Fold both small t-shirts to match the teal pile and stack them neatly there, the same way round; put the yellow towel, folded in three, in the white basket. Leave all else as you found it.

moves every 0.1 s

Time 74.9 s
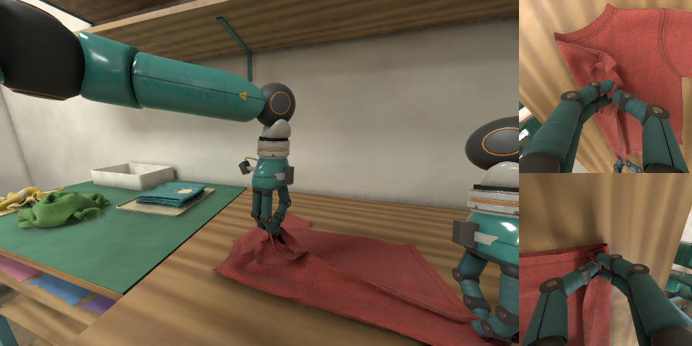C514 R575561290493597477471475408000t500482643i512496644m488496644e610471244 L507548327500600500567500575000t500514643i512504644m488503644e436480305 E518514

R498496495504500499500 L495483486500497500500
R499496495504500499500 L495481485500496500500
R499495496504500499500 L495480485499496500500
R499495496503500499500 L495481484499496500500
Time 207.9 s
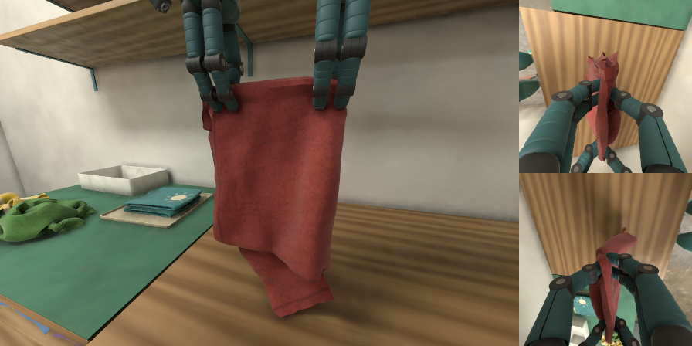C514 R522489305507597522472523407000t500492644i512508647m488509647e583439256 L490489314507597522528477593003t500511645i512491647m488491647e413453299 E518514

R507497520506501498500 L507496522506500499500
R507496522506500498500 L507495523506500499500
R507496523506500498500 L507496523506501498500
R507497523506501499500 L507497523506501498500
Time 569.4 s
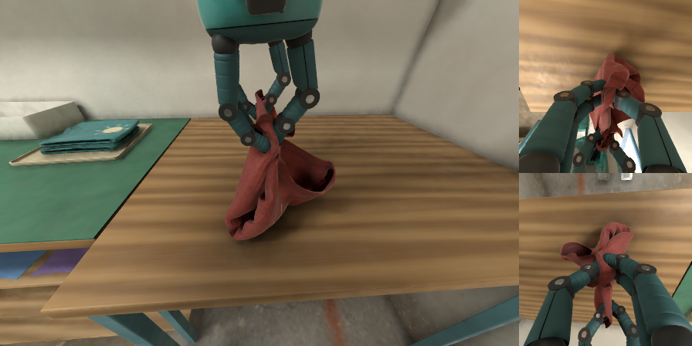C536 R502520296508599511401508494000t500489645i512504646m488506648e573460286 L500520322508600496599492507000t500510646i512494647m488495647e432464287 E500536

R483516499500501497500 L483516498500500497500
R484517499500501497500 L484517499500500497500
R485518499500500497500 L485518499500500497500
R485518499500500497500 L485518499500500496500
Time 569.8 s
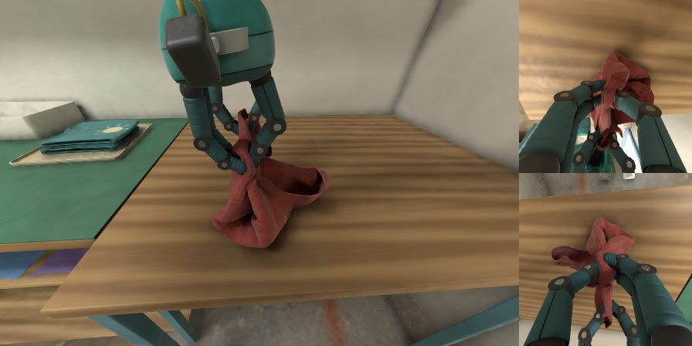C536 R495527295513599511401513494000t500489645i512504646m488506648e563463288 L493527322513599496599487507000t500510646i512494647m488495647e423469285 E500536

R485518499500500497500 L485518499500500497500
R486518499501500497500 L485518499500500497500
R486518499501500497500 L486519499500500497500
R487519499 L486518499500500497500
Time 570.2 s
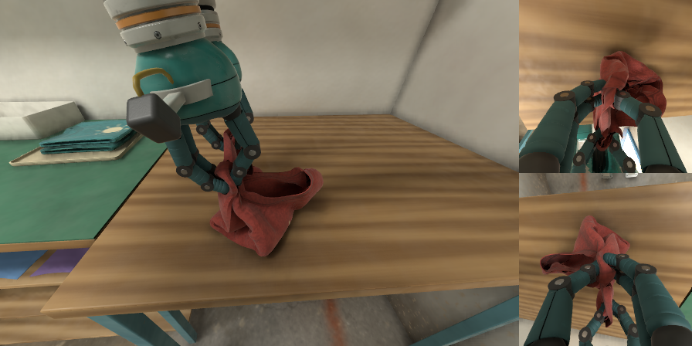C536 R489535295517598511402518495000t500489645i512504646m488506648e554467287 L487535322518598496598483507000t500510646i512494647m488495647e415474283 E500536

R489517499500500498500 L489516499501500497500
R491514499500500498500 L491514500
R493510499500500498500 L493511500500500498500
R495508500 L495508500
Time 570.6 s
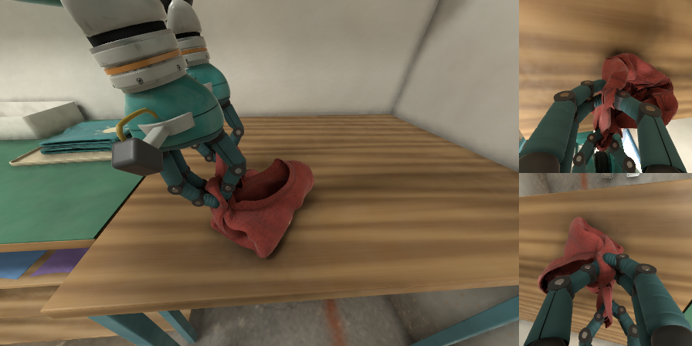C536 R485541295520597511402521495000t500489645i512504646m488506648e548471287 L483541322521598496598479507000t500510646i512494647m488495647e411478280 E500536

Re495498499
L500501500
L500500500
R500501499500500500500
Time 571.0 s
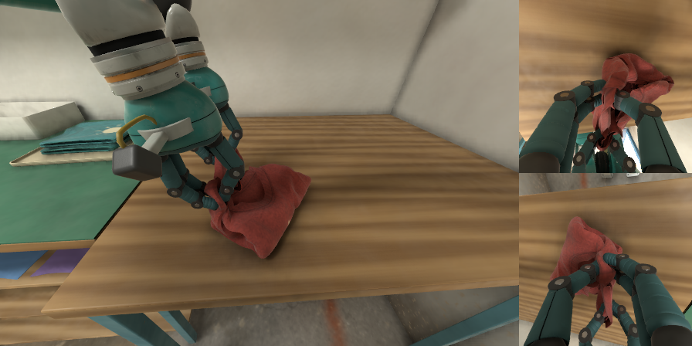C536 R485541295520597511402520495000t500489645i512504646m488506648e547471286 L483542321521598496598479507000t500510646i512494647m488495647e410478280 E500536

hold
hold
hold
hold
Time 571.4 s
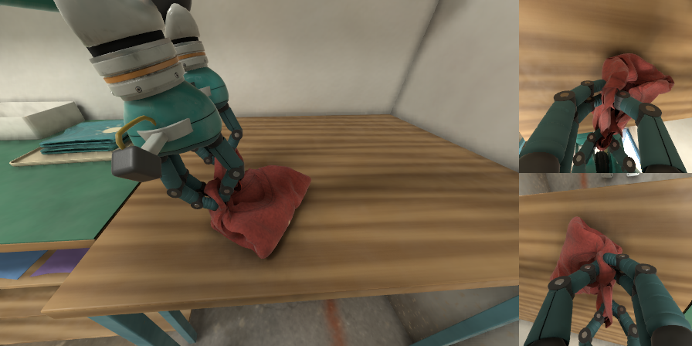C536 R485541295520597512402521495000t500489645i512504646m488506648e547471286 L483541321521598496598479507000t500510646i512494647m488495647e410478280 E500536

hold
hold
hold
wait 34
R500496500 L500497500
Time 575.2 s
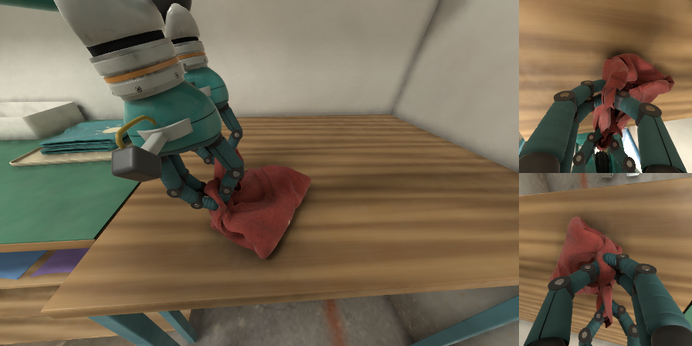C536 R485541295520597512402521495000t500489645i512504646m488506648e547471286 L483541321521598496598479507000t500510646i512494647m488495647e410478280 E500536

R500492500 L500493500500500501500
R499488500500500501500 L499488500
R499486500500500502500 L499485500500500502500
R498482500500500503500 L498481500500500502500
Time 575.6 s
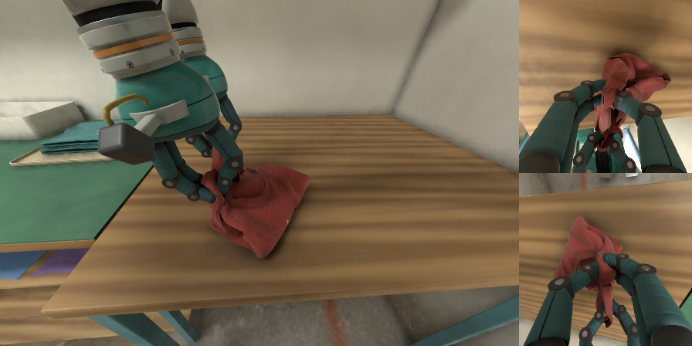C536 R484537295518598512402519495000t500489645i512504646m488506648e548468287 L483537321519598497598481507000t500510646i512494647m488495647e410476280 E500536

R496480500500500503500 L497479500499501503500
R495480499499500502500 L495480500499500503500
R494481499499500502500 L494481500500500502500
R492481500 L491482499500500501500
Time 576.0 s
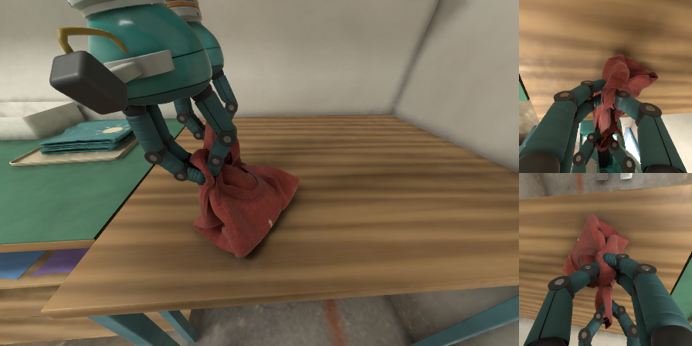C536 R482528295515598511401515495000t500489645i512504646m488506648e548465287 L481528321516599496599485507000t500510646i512494647m488495647e410471281 E500536

R490481500 L490481499
R487483499500500499500 L487482499500500499500
R484485499500500498500 L485484499500500498500
R482490499500500497500 L483490499500500498500
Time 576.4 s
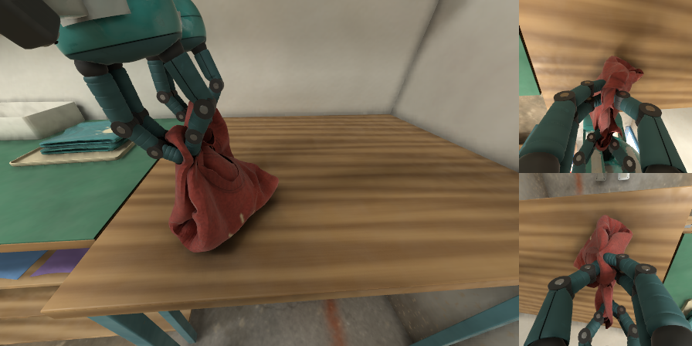C536 R477521294515598511401516495000t500489645i512504646m488506648e543461286 L475521321517599496598484507000t500510646i512494647m488495647e405467279 E500536

R482496499501500497500 L482496499500500497500
R482501499501500497500 L481501499500500496500
R481504499501500496500 L481504499500500497500
R482506499 L482507499500500497500
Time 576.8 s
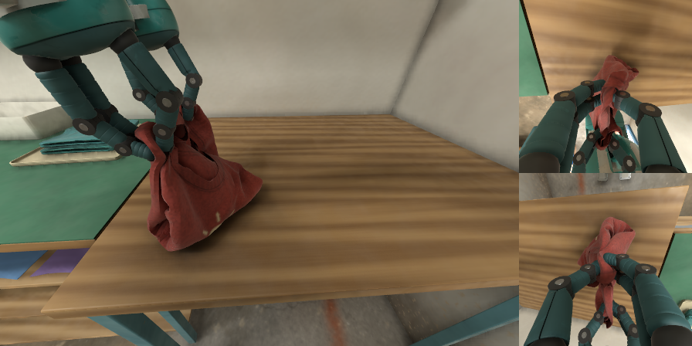C536 R469521294520597512402521495000t500489645i512504646m488506648e532460283 L468521320521598496598479507000t500511646i512494647m488495647e398467275 E500536

R485508499500500498500 L485508499500500497500
R489507499500500498500 L488507499500500498500
R491506499 L492506499500500499500
L495504499
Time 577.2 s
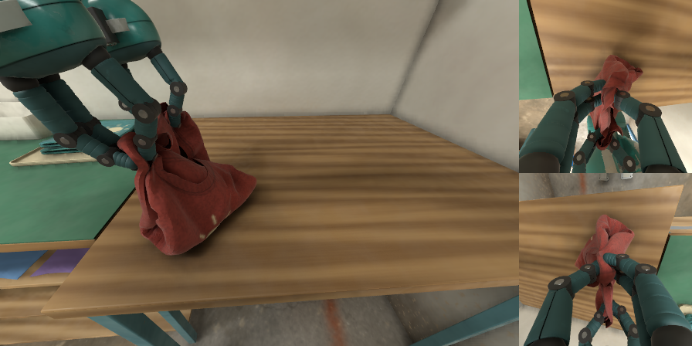C536 R464523293523597512403524495000t500489645i512504646m488506647e525462280 L462523320524597497597476507000t500510646i512494647m488495647e393469271 E500536

hold
R500500500
hold
hold
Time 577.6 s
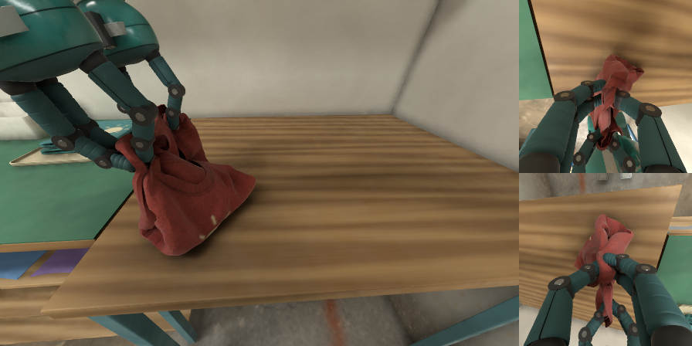C536 R464524293523597512403524495000t500489645i512504646m488506647e524462280 L462524320524597496597476507000t500510646i512494647m488495647e393469271 E500536

hold
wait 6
R499500500500500501500 L499500500500500502500
R498500500500500504500 L497500500500500504500
R496500499499500507500 L496500500499500507500
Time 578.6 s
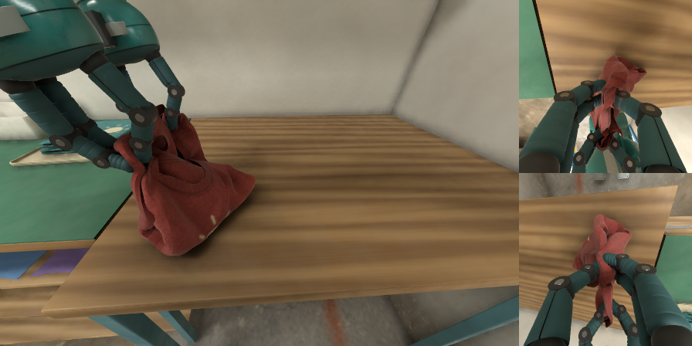C536 R463524293519597512402520495000t500489645i512504646m488506647e525462280 L461524320520598496598480507000t500510646i512494647m488495647e393469271 E500536

R494500499499500510500 L495500500499500510500
R493501499499499512500e517502508 L493500500499501512500
R492501500499499514500e520503508 L492501500499501514500
R491502499499499514500 L491501500499500514500
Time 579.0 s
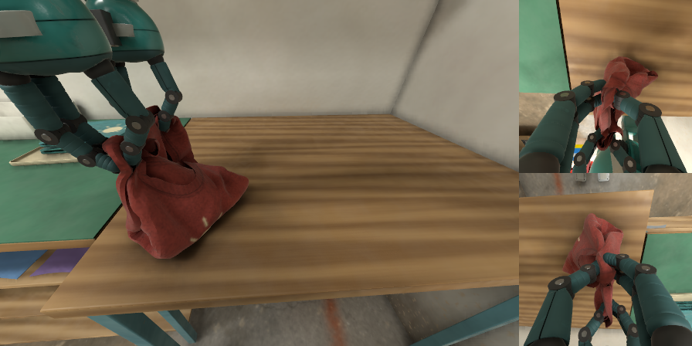C536 R459524293501599510400502493000t500490645i512504646m488506648e532463283 L458524320502600495600499506000t500510646i512494647m488495647e398466275 E500536

R490502499499499513500 L491501500500500513500
R490504499499500510500 L490504499499500510500
R490506499499500507500 L490506499499501507500
R489507499500500506500 L489507499500501506500
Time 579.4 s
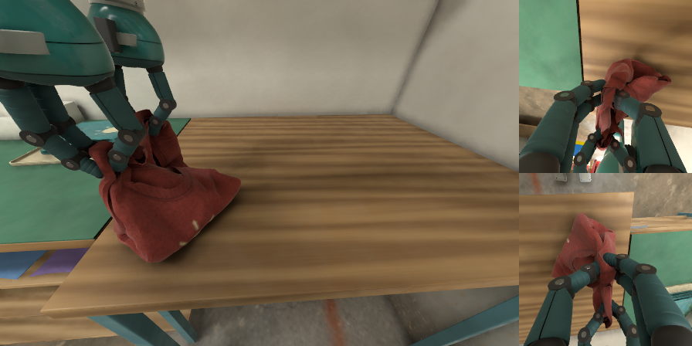C536 R455526293487599509401488493000t500490645i512504646m488506648e537467284 L453526320488599494599512506000t500510646i512493647m488495647e401465277 E500536

R489510499500500506500 L489509499500500506500
R489511499500499506500 L488512499500500506500
R489513499499499505500 L489513499500500505500
R490513499499500505500 L490512499500500505500
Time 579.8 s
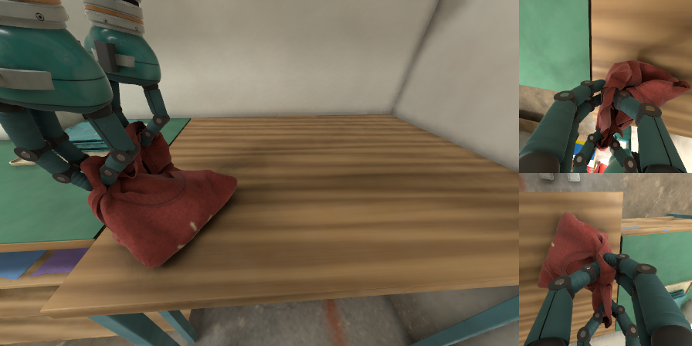C536 R450531292480598508402480492000t500490645i512504646m488506648e536472284 L448531319480598494598520506000t500510646i512493647m488495647e401466276 E500536

R491511499500500504500 L491511499499500504500
R494508499500500503500 L494509500499500503500
R495506500500500502500 L496507500500500502500
R498504500
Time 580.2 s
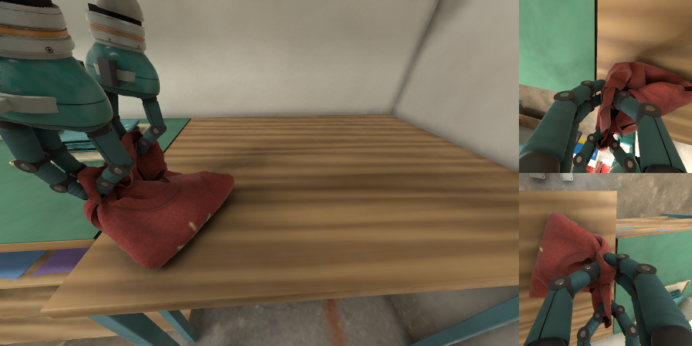C536 R447534292476597508403476493000t500490645i512504646m488506648e536475283 L445534319476597493597524506000t500510646i512493647m488495647e401467277 E500536

L499501500
hold
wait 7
R502495500500500499500 L502495500500500499500
R505490500500500498500 L505490500500500498500
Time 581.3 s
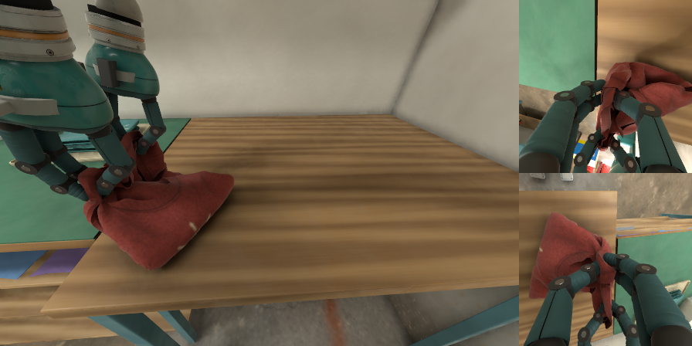C536 R447534292476597509403477493000t500490645i512504646m488506648e536475283 L446534319477597493597523506000t500510646i512493647m488495647e401467276 E500536

R508485501500500496500 L509485501500500496500
R511482501500500494500 L512482501500500495500
R516479501501500493500 L515479501501500493500
R520478501501501492500 L519479501501500492500
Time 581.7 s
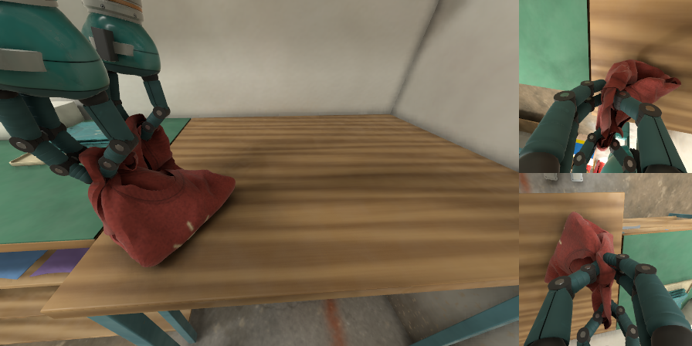C536 R452526293484598509402484492000t500490645i512504646m488506648e537469284 L451526319484599494599516506000t500510646i512493647m488495647e401464276 E500536

R523480502501501493500 L523480502500500493500
R525483502500500494500 L526483502500500494500
R528486502500500494500e517486504 L529486502500500494500
R530488502500500494500e519486504 L530488502500500494500
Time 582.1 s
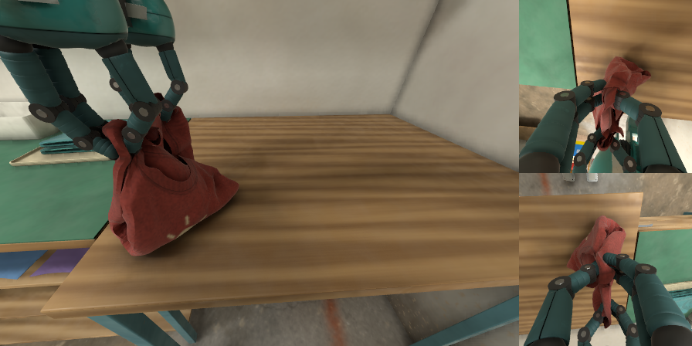C536 R463519293493599510400494493000t500490645i512504646m488506648e542463286 L462519320494600494600506506000t500510646i512493647m488495647e405462279 E500536

R531491502500500495500 L531491502501500495500
R531496502500501496500 L531495502501500496500
R532499502500501497500 L532498503
R533501502 L533501503
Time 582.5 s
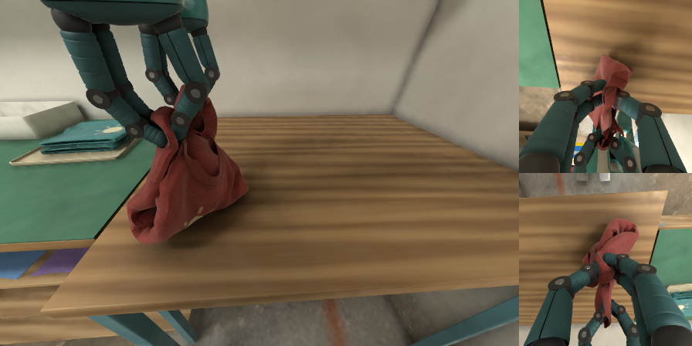C536 R477516294499599511400500494000t500490645i512504646m488506648e552460287 L475516321500600495600500506000t500510646i512494647m488495647e413462282 E500536

R533502502 L532503502
R532503502 L532504502
R532504502 L532505502
R531506502 L531505502
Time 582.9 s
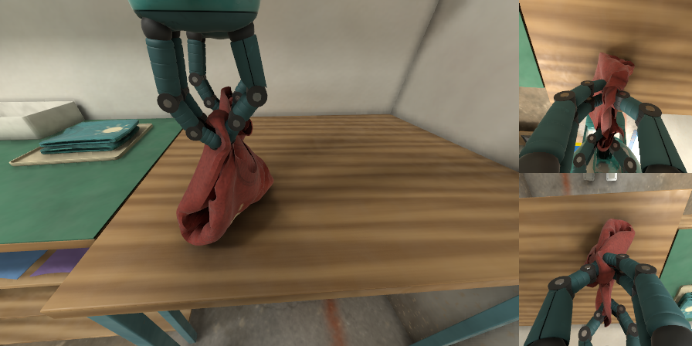C536 R491518295499599511400500494000t500490645i512504646m488506648e566461287 L489518322500600495600501506000t500510646i512494647m488495647e425463286 E500536

R531507502 L531506503
R530509502 L531508503
R530511502 L530512502
R529514501499500499500e528504493 L529514502
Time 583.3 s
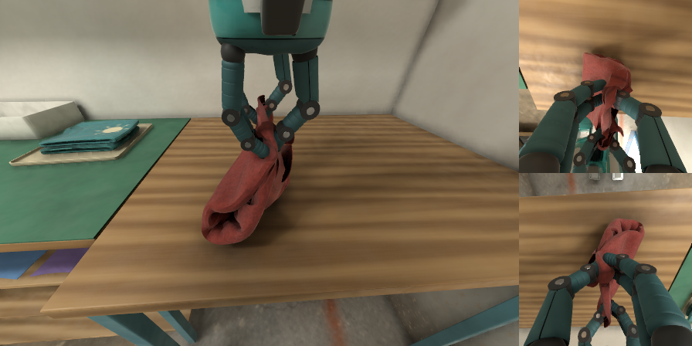C536 R504521296499599511400500494000t500490645i512504646m488506648e579464285 L502522323500600495600501506000t500510646i512494647m488495647e438465288 E500536

R528516501e527504492 L528516502
R528517502 L528517502501500499500
R527518501 L527518502
R525519501500500499500 L525519502500500499500
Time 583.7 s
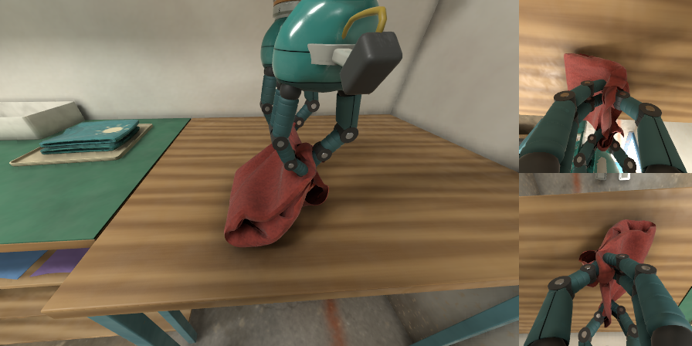C536 R516529297500599510400500494000t500490645i512504646m488506648e590467282 L514529323500600495600500506000t500510646i512494647m488495647e450469287 E500536

R524520501 L524520502500500498500
R523521501500500498500 L523521502
R520520501 L520520502501500498500
R516518501500500499500 L517517501
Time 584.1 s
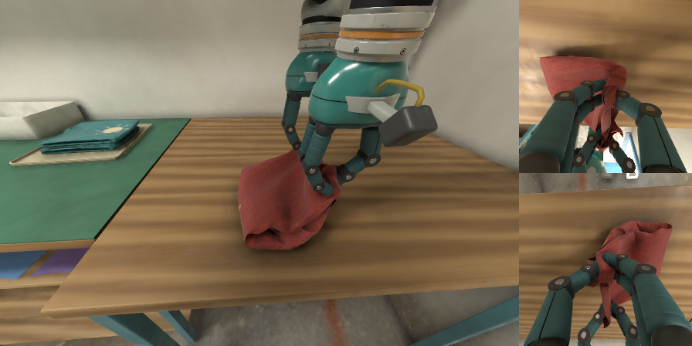C536 R526538297502599510400502494000t500490645i512504646m488506648e598471278 L524538324503600495600498506000t500510646i512494647m488495647e461473285 E500536

R512513501500500499500 L512514501
R508510500 L508510501500500499500
R505505500 L503505501
R502502500 L501501500
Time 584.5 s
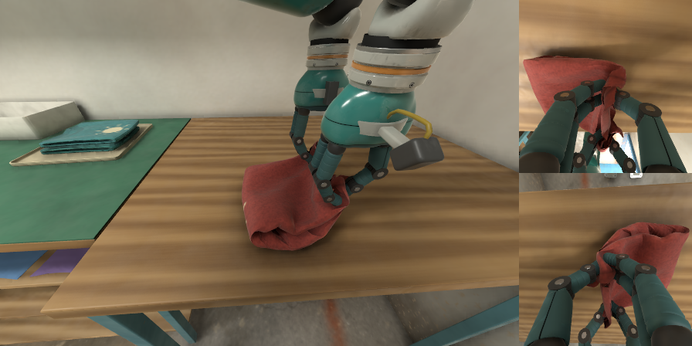C536 R530542298503599510400503494000t500490645i512504646m488506648e601472276 L528542324504600495600497506000t500510646i512494647m488495647e466476283 E500536

hold
L500500500
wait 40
R501502500 L501501500
R502504500500500501500 L501502500500500499500
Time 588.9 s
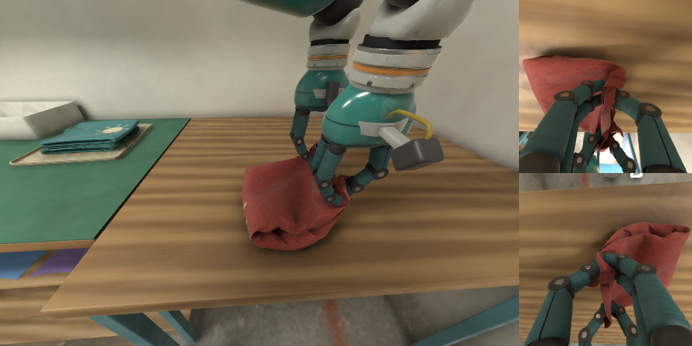C536 R530542298503599510400503494000t500490645i512504646m488506648e601473276 L528542324504600495600497506000t500510646i512494647m488495647e466476283 E500536

R503506500 L502503500
R504507500500500502500 L502504501500499498500
R505510499500500503500 L503506500500500497500
R506511499500500503500 L502507500500500497500
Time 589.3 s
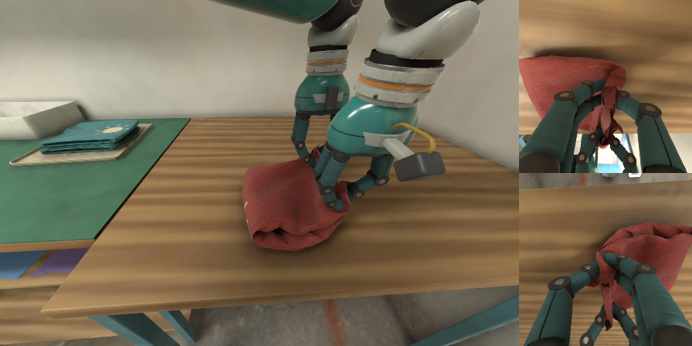C536 R532545298500599510400500494000t500490645i512504646m488506648e603474274 L529544324507600495600494507000t500510646i512494647m488495647e465477283 E500536

R507512500500500503500 L503507500500500497500
R506512500500500503500 L503506500501500497500
R506512499499500503500 L503506500501500498500
R507511499499499503500 L503507500500500498500
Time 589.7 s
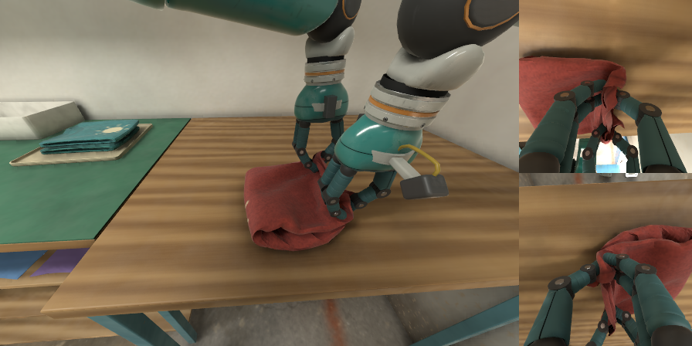C536 R534550298495599510400496494000t500490645i512504646m488506648e607477271 L530547324510599496599490507000t500510646i512494647m488495647e464479283 E500536

R506510499500500503500 L503506500500500497500
R505509500500500503500 L503505500
R503507500 L501503500500500498500
R502505500500500501500 L501502500
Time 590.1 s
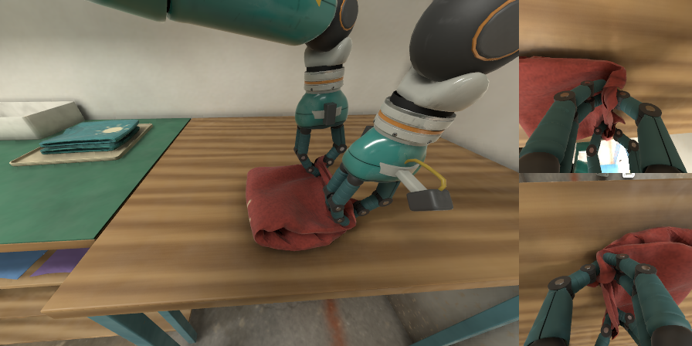C536 R536554298491599510401492493000t500490645i512504646m488506648e610479269 L532549324513599496599487506000t500510646i512494647m488495647e464481283 E500536

R501503499 L500501501
hold
hold
R501500500 L500500500
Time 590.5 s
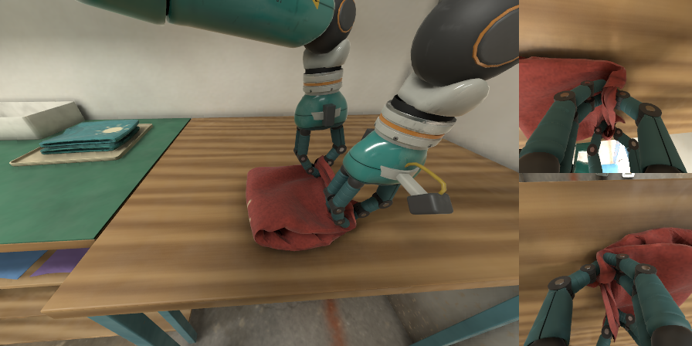C536 R537555298491599510401492493000t500490645i512504646m488506648e611479268 L532550324514599496599486507000t500510646i512494647m488495647e464481282 E500536

R502500500t500520489i500487492m500483490
R503499500t500502497i500505499m500502497
R503499499t500484500i500521500m500519499
R503499500500500499500t500479501i500523501m500521500
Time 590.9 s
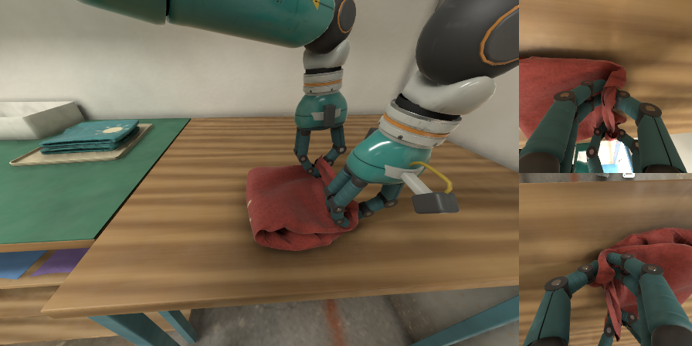C536 R538554297491599510401492493014t500483644i512515646m488514646e611479268 L532550324514599496599486507000t500510646i512494647m488495647e464481282 E500536

R502499500t500477502i500523501m500524500
R502498501t500489501i500512501m500514500
R502498501t500497500i500505500m500506500
R502498500500500499500
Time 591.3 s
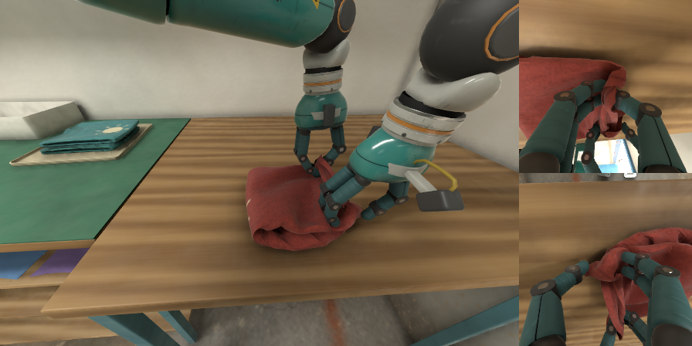C536 R539554298492599510401493493046t500468646i512530647m488531646e612478268 L532550324514599496599486507000t500510646i512494647m488495647e464481282 E500536

R502499500m500499500
R502499500
R503499500
R503498500500500499500
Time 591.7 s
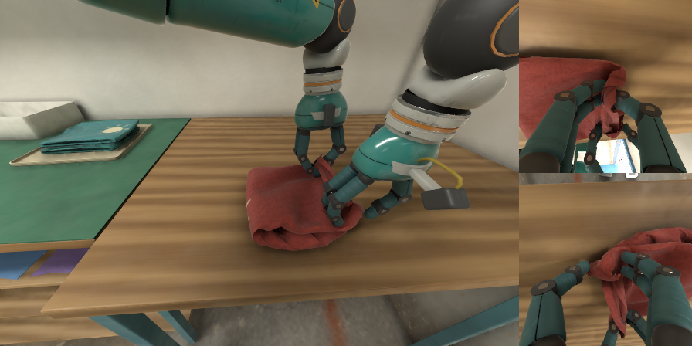C536 R540553298493599510400494493045t500468645i512530647m488530646e612478267 L532550324514599496599486507000t500510646i512494647m488495647e464481282 E500536

hold
R501499500
R502499500
hold
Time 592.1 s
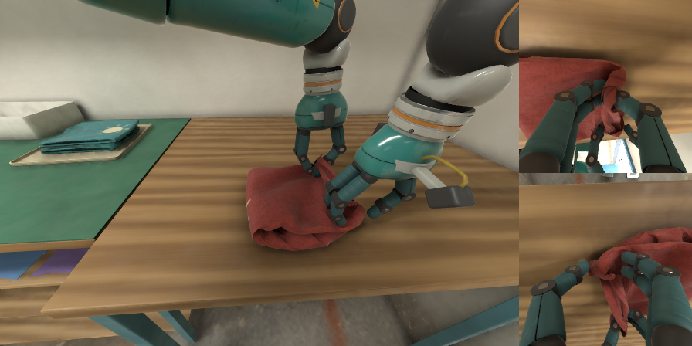C536 R541553298494599510400494493045t500468645i512530647m488530646e612477267 L532550324514599496599486507000t500510646i512494647m488495647e464481282 E500536

hold
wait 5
R501498502500500498500t500505500i500495500m500495500
R501497503500500497500
R499498502t500505500i500495500m500495500
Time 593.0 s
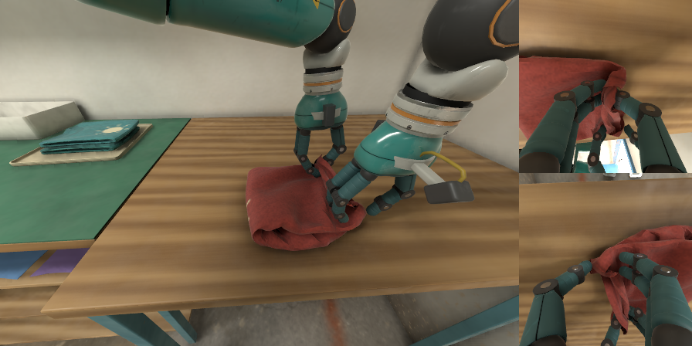C536 R541552298496599510400497493037t500472645i512527647m488527646e612477268 L532550324514599496599486507000t500510646i512494647m488495647e464481282 E500536

R497500501500500499500t500505500i500495500m500495500
R497500500t500505500i500495500m500495500
R497500500t500505500i500495500m500495500
R497500500t500505500i500495500m500495500
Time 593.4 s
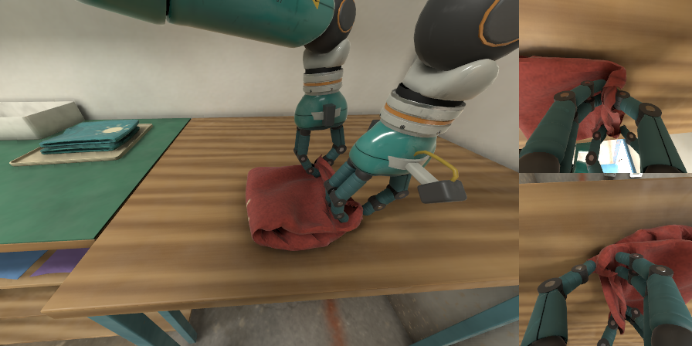C536 R540552298497599510400497493026t500478645i512521647m488521646e610477269 L532550324514599496599486507000t500510646i512494647m488495647e464481282 E500536

R497500500500500501500t500505500i500495500m500495500
R497500500t500505500i500495500m500495500
R497500499t500505500i500495500m500495500
R497500500t500505500i500495500m500495500
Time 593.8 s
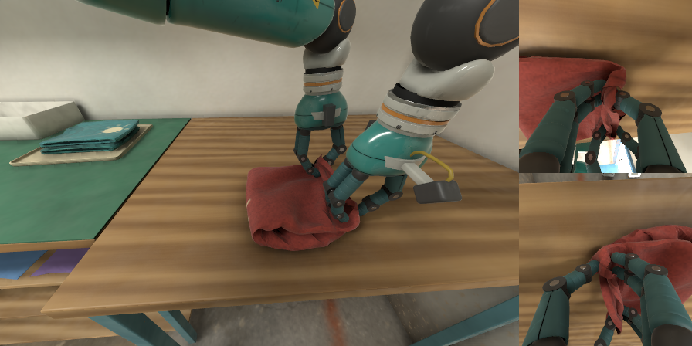C536 R538552298496599510400497493015t500484645i512516647m488516646e610477269 L532550324514599496599486507000t500510646i512494647m488495647e464481282 E500536

R497500500t500505500i500495500m500495500
R497500500t500505500i500495500m500495500
R497500500t500505500i500495500m500495500
Rt500505500i500495500m500495500
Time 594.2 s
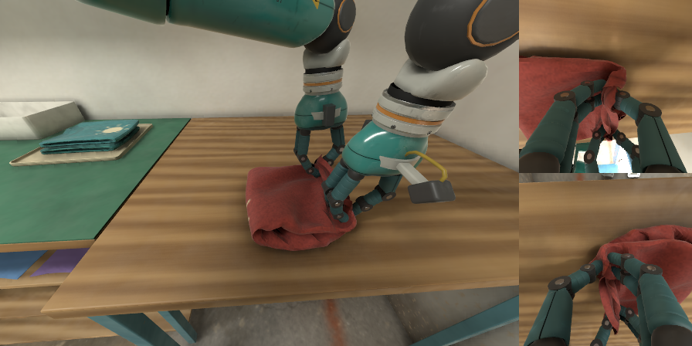C536 R537552298496599510400497493004t500490645i512510647m488510647e609478270 L532550324514599496599486507000t500510646i512494647m488495647e464481282 E500536

Rt500505500i500495500m500495500
Rt500505500i500495500m500495500
Rt500506500i500494500m500494500
Rt500505499i500493499m500494499
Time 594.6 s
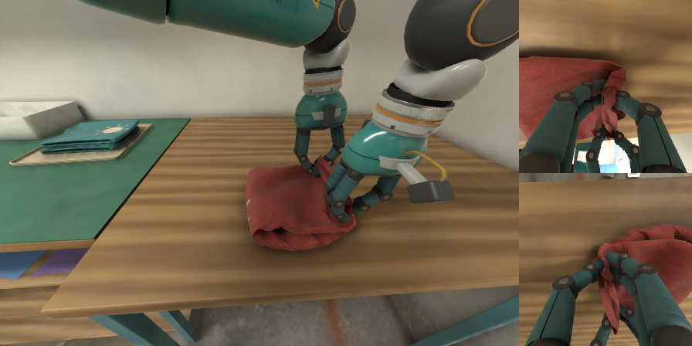C536 R537552298496599510400497493000t500491647i512508648m488508648e609478270 L532550324514599496599486507000t500510646i512494647m488495647e464481282 E500536

Rt500502499i500492499m500492499
Rt500510495i500492496m500492496
Rt500521489i500484492m500485492
Rt500530482i500478487m500479487
Rt500532481i500476487m500477487
Rt500531481
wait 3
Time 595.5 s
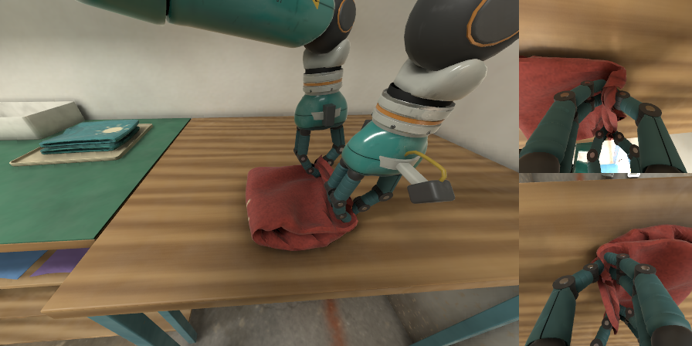C536 R537552298496599510400497493000t500492646i512506648m488505647e609478270 L532550324514599496599486507000t500510646i512494647m488495647e464481282 E500536

R498497499 L499498500
R497495499 L499496500500500501500
R495493500500500499500 L498494500500500502500
R494491500e493492507 L497493500500500502500
